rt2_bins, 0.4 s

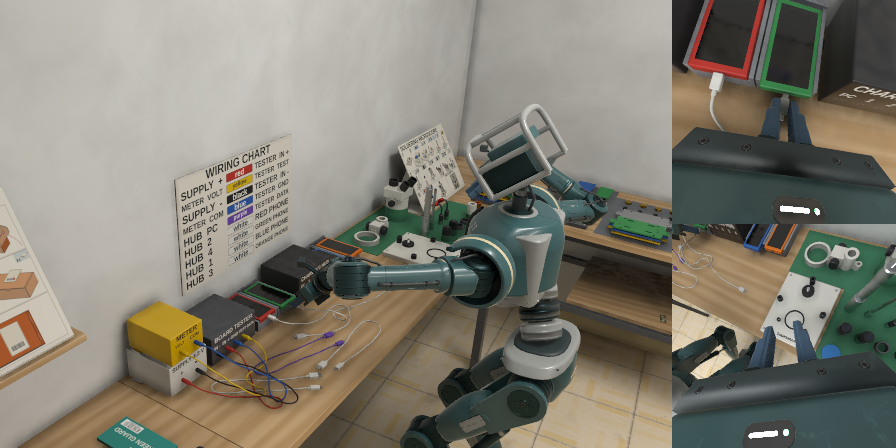R 292 -390 259, 54 39 -74, 59 -81 -1, 26. L 566 235 43, 67 0 -75, -1 -100 -1, 12. Base. Camera -372 1606 1087, 46 -78 -43, -85 -53 4

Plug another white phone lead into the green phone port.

0 128 128 128 128 128 128 195 136 128 128 128 128 128 255 128 128 128
